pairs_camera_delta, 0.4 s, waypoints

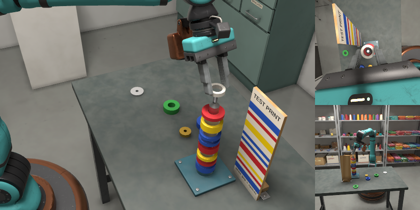R 136 -44 801, 22 92 31, -86 34 -39, 38. Camera 812, 1 -75 -66

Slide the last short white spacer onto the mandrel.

position x=+0 y=+11 z=+9 rotation rx=-0.5 ry=+0.0 rz=-0.4 grip=-9
